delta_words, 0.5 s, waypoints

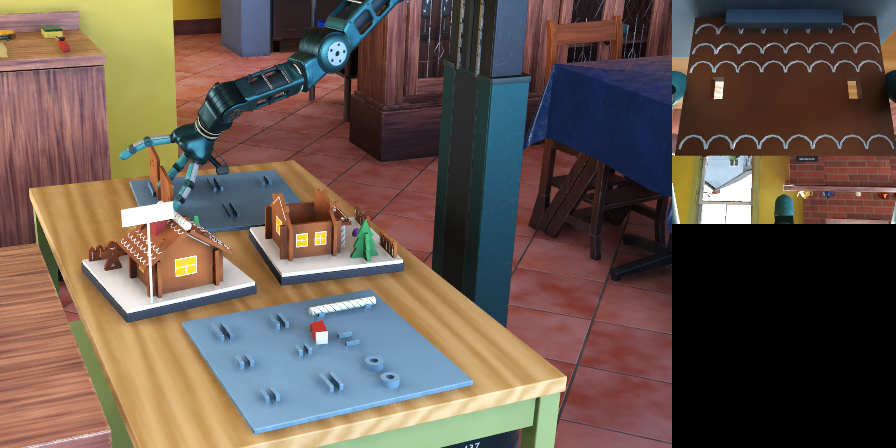R -372 689 2006, -71 67 -23, -5 -37 -93, 148, tips 0 -84 151, 75 43 150, -73 42 151. Base. Camera 783, 1 36 93, 100 -2 0

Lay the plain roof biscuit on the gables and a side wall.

R right 0 close 23t500512504i484491506m514492505 B500500500
